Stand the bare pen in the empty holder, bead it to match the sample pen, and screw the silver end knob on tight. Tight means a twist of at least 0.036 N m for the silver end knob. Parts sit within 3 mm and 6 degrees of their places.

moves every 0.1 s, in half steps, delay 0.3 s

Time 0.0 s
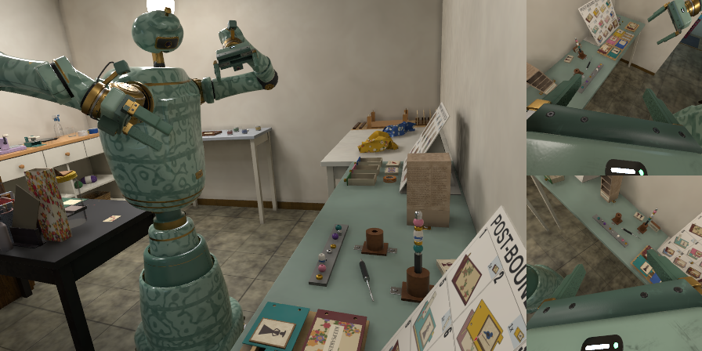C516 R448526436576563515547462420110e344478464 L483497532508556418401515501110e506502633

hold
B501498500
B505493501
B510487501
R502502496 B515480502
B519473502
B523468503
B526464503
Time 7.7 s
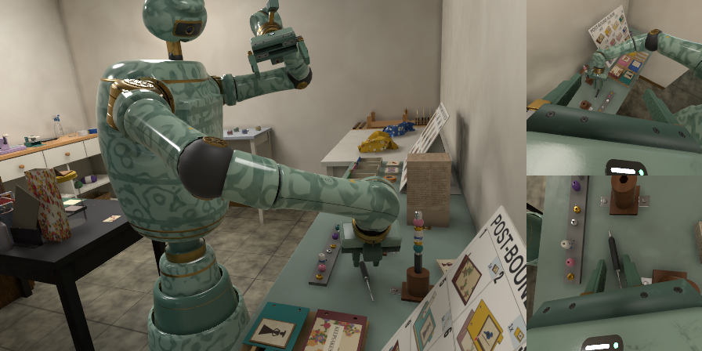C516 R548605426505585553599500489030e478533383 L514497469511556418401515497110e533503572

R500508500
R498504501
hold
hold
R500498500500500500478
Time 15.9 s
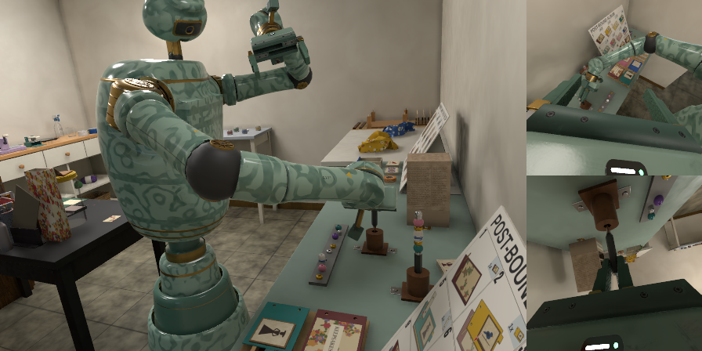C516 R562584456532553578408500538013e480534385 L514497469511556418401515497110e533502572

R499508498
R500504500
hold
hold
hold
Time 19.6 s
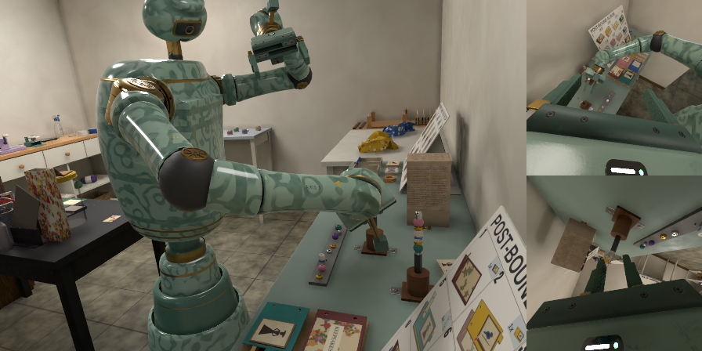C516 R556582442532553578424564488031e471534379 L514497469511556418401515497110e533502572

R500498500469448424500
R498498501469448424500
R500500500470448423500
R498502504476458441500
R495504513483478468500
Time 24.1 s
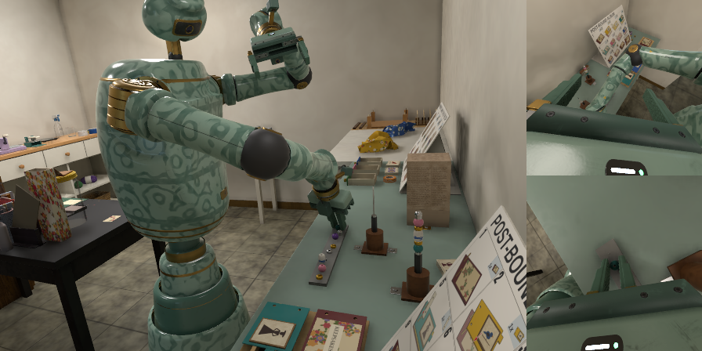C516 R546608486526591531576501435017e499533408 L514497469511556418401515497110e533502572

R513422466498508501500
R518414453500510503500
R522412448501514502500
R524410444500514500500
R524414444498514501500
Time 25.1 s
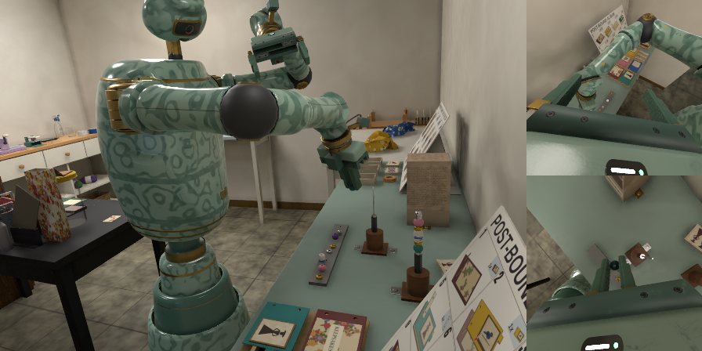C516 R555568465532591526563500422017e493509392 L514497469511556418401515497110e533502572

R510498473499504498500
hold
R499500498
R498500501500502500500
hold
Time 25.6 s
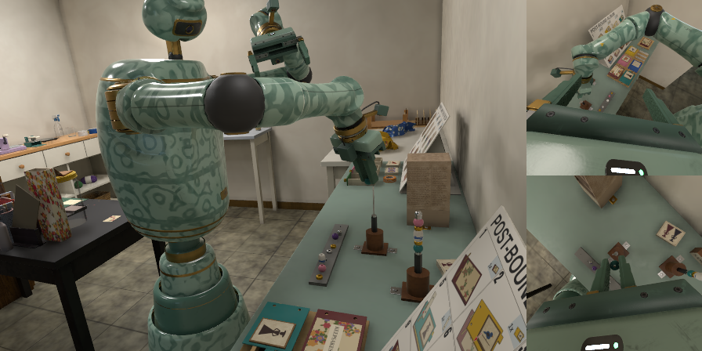C516 R560565453534591523556500417017e490508389 L514497469511556418401515497110e533502572

R500500500500500500500
hold
hold
R498498501
hold
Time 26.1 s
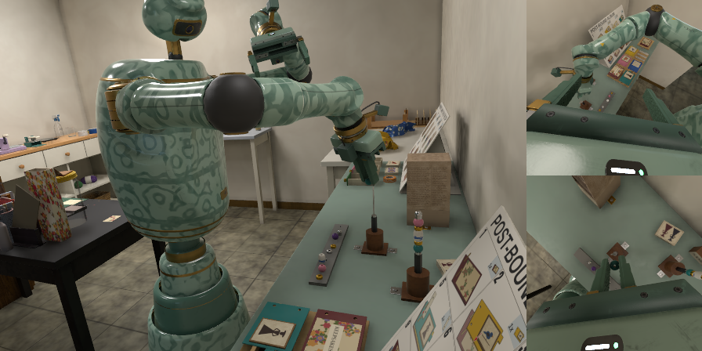C516 R560565453534591523556500417017e490508389 L514497469511556418401515497110e533502572

hold
R508502511e510494510
R517506520
R517508520
R510510515
R505510507
R500510503
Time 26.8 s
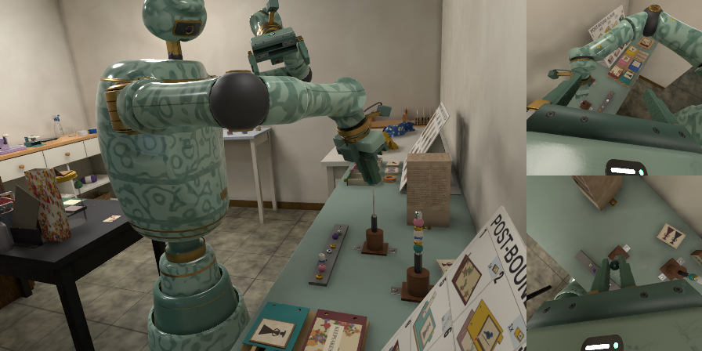C516 R562566456533591523556500417017e493508392 L514497469511556418401515497110e533502572

R498510501
hold
R499502498
hold
hold
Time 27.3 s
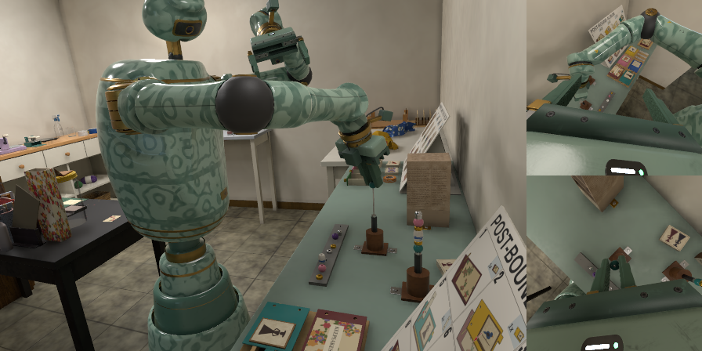C516 R563569457534591523556500417017e494510393 L514497469511556418401515497110e533502572

hold
R498510501
R498526501
R500542500
R500554500
R497556500
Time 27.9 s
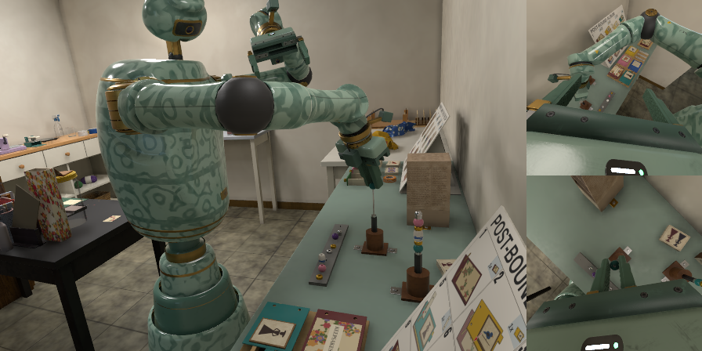C516 R563571457534591523556500417017e494511393 L514497469511556418401515497110e533502572

R497552500
R500536500
R500518500
R498506501
hold
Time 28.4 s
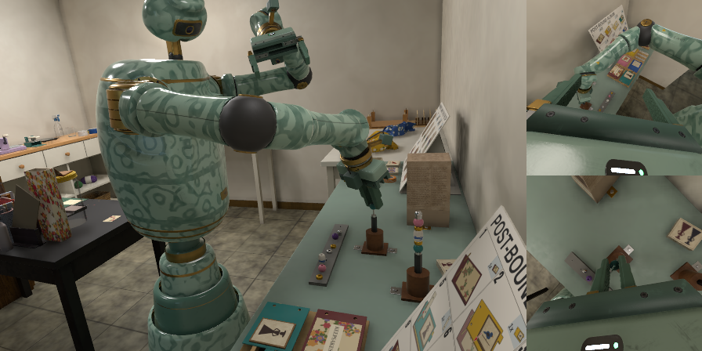C516 R563585457533591523556500417017e494519394 L514497469511556418401515497110e533502572

hold
hold
R500500500500500500514
hold
hold
hold
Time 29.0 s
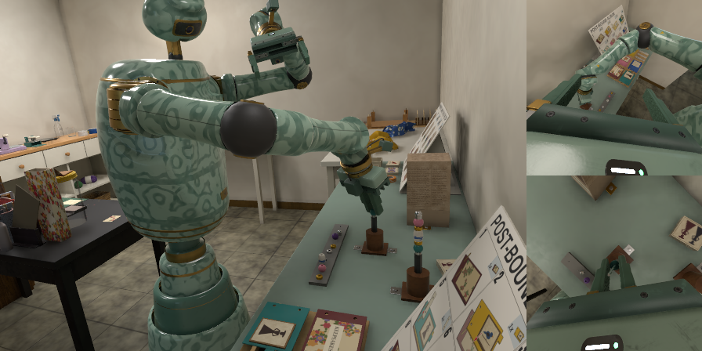C516 R563586457534591523556500417017e494519394 L514497469511556418401515497110e533502572

R489496495
R475492486
R457492469500496500500
R439500455498490501500
R428512446498484501500
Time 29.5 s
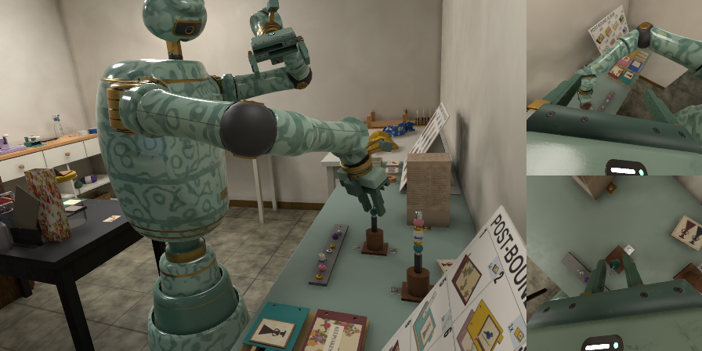C516 R562586456534591523556500417031e492519392 L514497469511556418401515497110e533502572

R423522439498478504500
R419526437498476504500
R419528437500474503500
R419530437500474503500
R423534442500474503500
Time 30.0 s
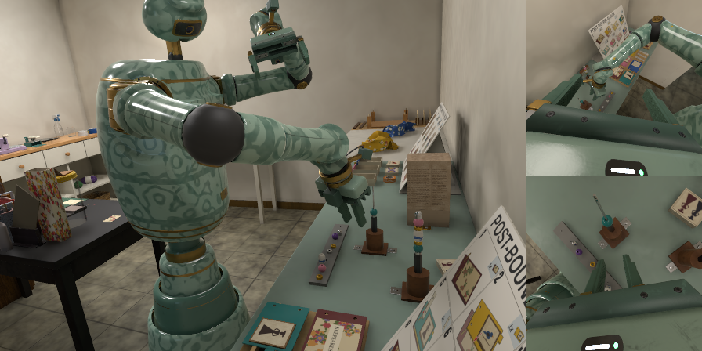C516 R544588443529592526566500425031e476518378 L514497469511556418401515497110e533503572

R438536453500476503500
R457538469498480501500e472498488
R477528484498488501500e490500497
R491512494
hold
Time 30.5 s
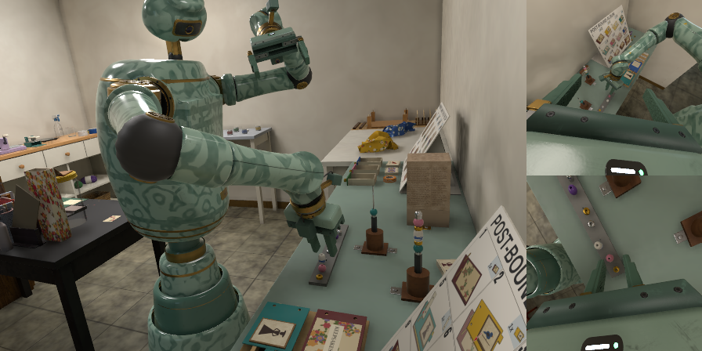C516 R525598428521593531582500443031e460518369 L514497469511556418401515497110e533503572

R500498500500500500500
hold
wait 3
R501512502500500500495
R502524503
R502530503
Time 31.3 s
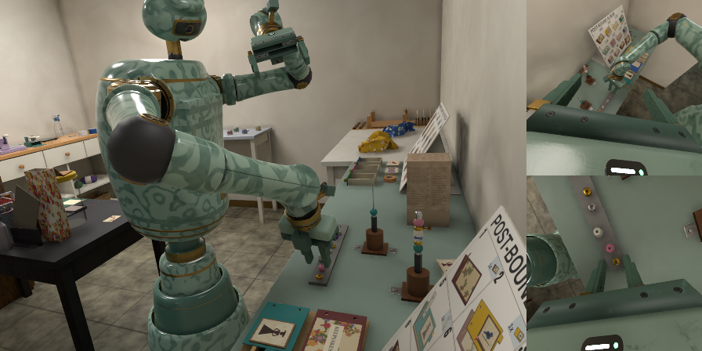C516 R523600426520593531584500446031e459519369 L514497469511556418401515497110e533502572

R501528502
R500522500
R498514501
hold
hold
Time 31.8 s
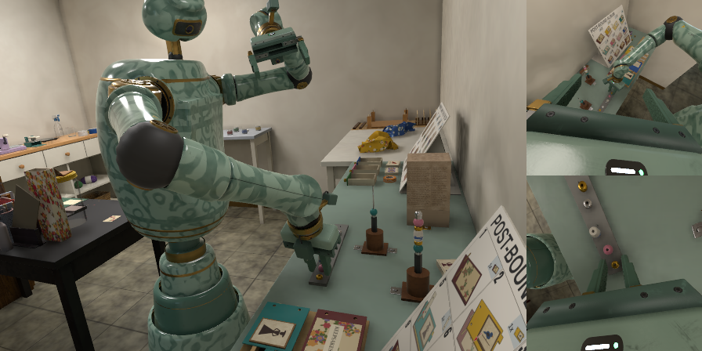C516 R524607427520593531584500446026e462522371 L514497469511556418401515497110e533502572

hold
R500500500500500500485
hold
hold
hold
R498490501
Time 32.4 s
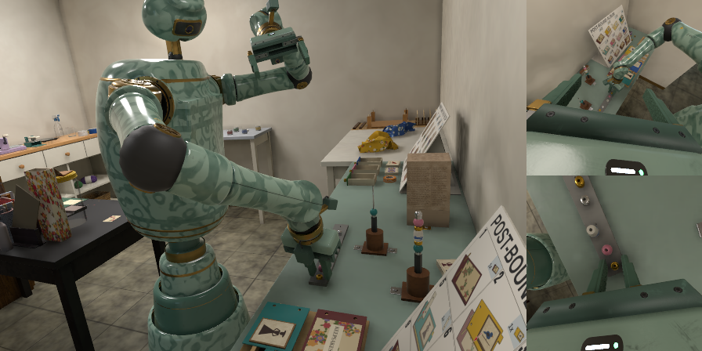C516 R524608427520593531584500446014e462523371 L514497469511556418401515497110e533502572

R498478501500500500496
R505460504500502500505
R515444511500504500500
R532432521498508501500
R546428534498514501500
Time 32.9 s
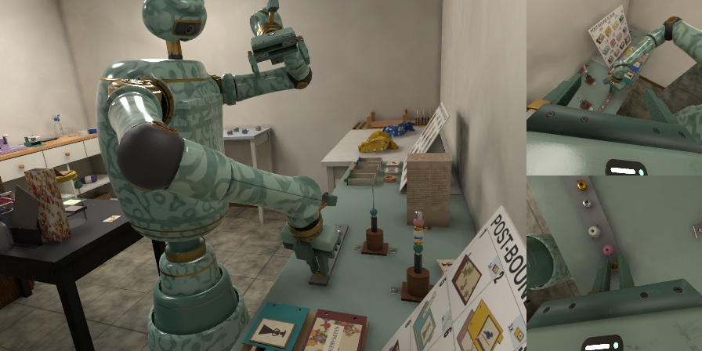C516 R524604427520593531584500445014e461521370 L514497469511556418401515497110e533502572

R554428538498518501500
R555428540500518500500e550470523
R556426539500518500500
R556426541500518500500
R556430541500518500500
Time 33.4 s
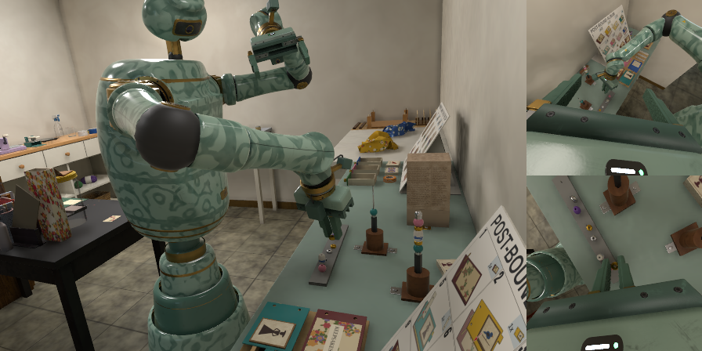C516 R536585436523593528576500435014e471514374 L514497469511556418401515497110e533502572

R556434541500518500500
R555448540499518498500
R559466542500518497500
R550486536500516497500
R537496525499512498500
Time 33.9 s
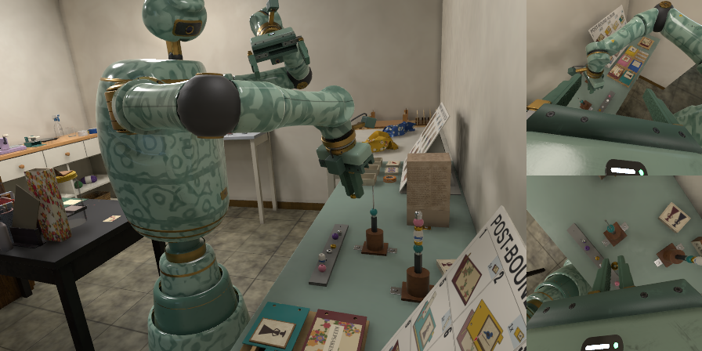C516 R552567447527593523563500423014e485507383 L514497469511556418401515497110e533502572

R521500512499506498500
R507500507502502499500
hold
hold
hold
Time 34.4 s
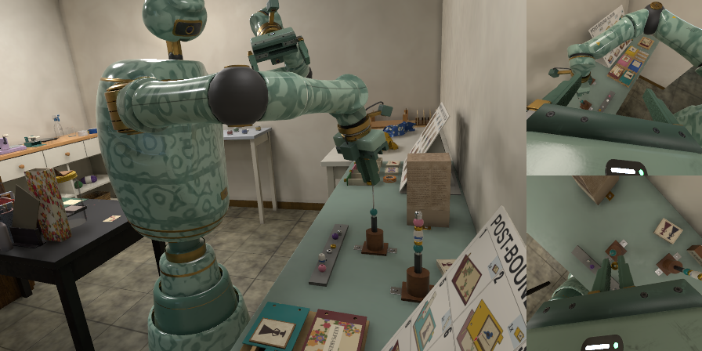C516 R560565453530593521556500417014e492506391 L514497469511556418401515497110e533502572

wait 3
R507502510
R512506521
R513510522
R509512516
R503512508
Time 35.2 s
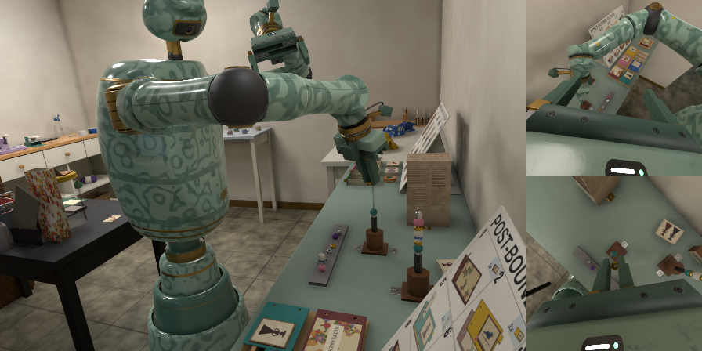C516 R561566454530593521556501417014e493507392 L514497469511556418401515497110e533502572

R500510503
R500506500
R500504500
hold
hold
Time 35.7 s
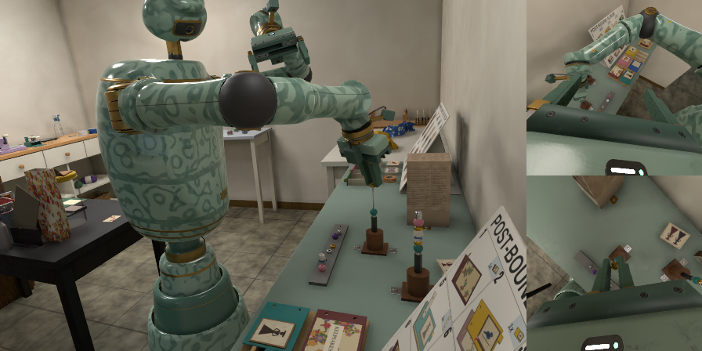C516 R563569457530593521556501417014e495509394 L514497469511556418401515497110e533502572

hold
R498516501
R500532500
R500550500
R500556500
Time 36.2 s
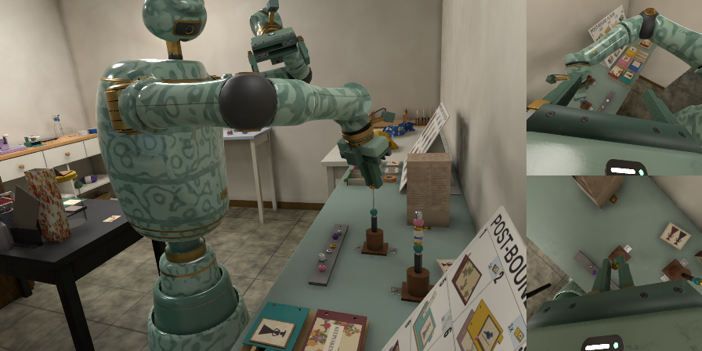C516 R563570457530593521556500417014e495509395 L514497469511556418401515497110e533502572

R497544500
R497524500
R499510498
hold
hold
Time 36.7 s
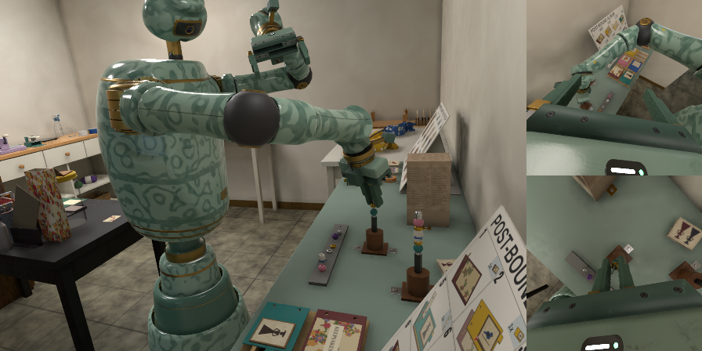C516 R563582457530593521556500417014e495516396 L514497469511556418401515497110e533502572

hold
R498500501498500501517
hold
R498498501500500500500
hold
R493496497
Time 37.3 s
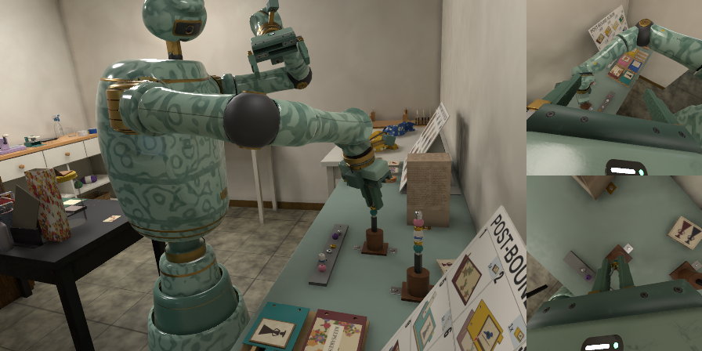C516 R563583457530593520556500417031e496516396 L514497469511556418401515497110e533502572

R482494488
R465496478
R448500471500502500500
R434512468500504500500
R426528471500504500500
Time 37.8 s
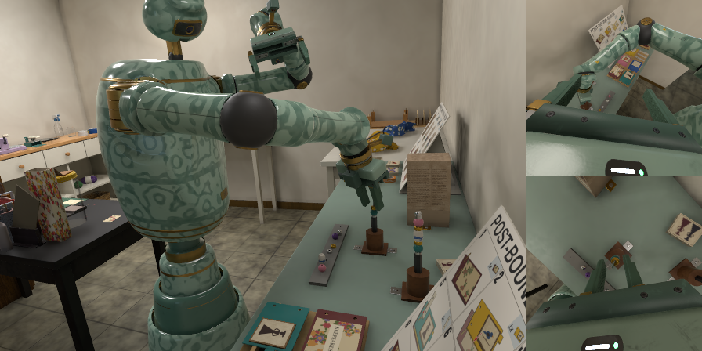C516 R559582454530593521556500417031e493515392 L514497469511556418401515497110e533502572

R420540473500504500500e454512459
R421544475500506500500
R427542476
R430546476501504502500
R445542480501504502500
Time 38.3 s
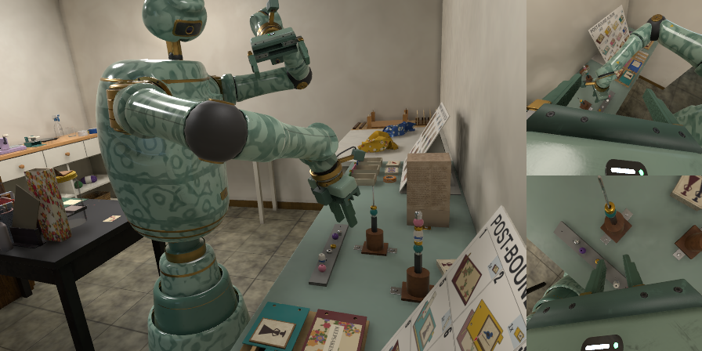C516 R540590447532593519552500415031e480518380 L514497469511556418401515497110e533503572

R461538486500504500500
R480524492
R492510499
R497502500
hold
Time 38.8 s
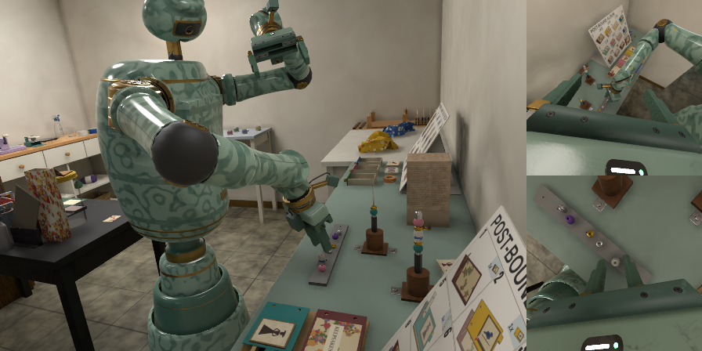C516 R527600442533593519550500413031e471523375 L514497469511556418401515497110e533503572

hold
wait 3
R502510503500500500497
R506522505
R505526504
R502522503
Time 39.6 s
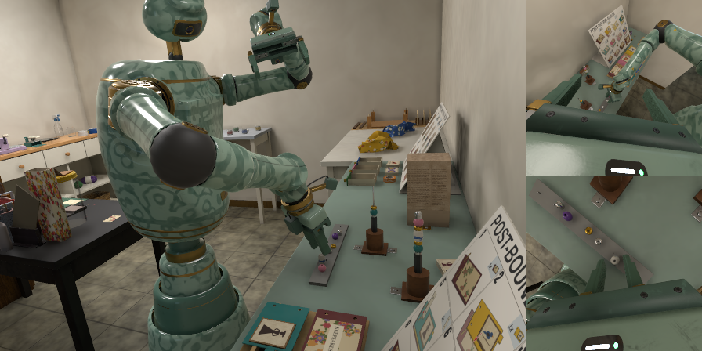C516 R527601442532593519550500413031e471524376 L514497469511556418401515497110e533502572

R501518502
R500510500
hold
hold
hold
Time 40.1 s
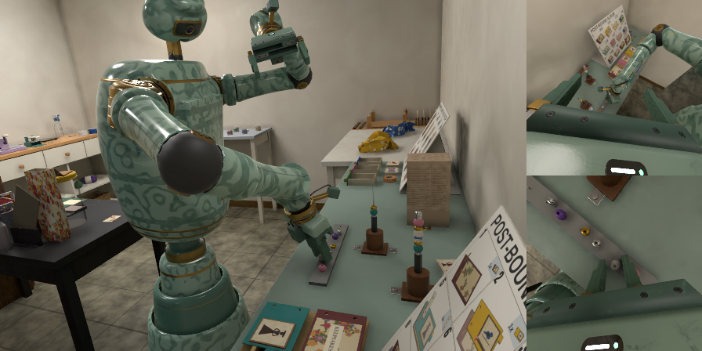C516 R528607443532593519550500413028e472527377 L514497469511556418401515497110e533502572

R500500500500502500485
hold
hold
hold
R498492501500500500496
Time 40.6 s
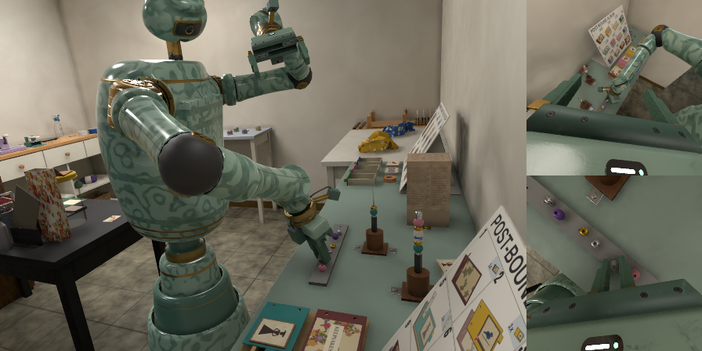C516 R528607443532593519549500413016e472527377 L514497469511556418401515497110e533503572

R498478501
R507456503500498500500e505470497
R519434506
R532420511498498501500
R545414515500496500500
R555410515500496500500
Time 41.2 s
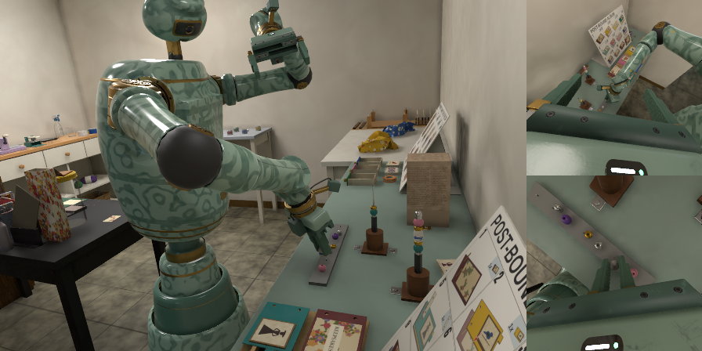C516 R530598443533593519550500413016e473522377 L514497469511556418401515497110e533502572

R556410517500496500500
R557410519500496500500
R557416519500494500500
R560432519
R564456521502496499500
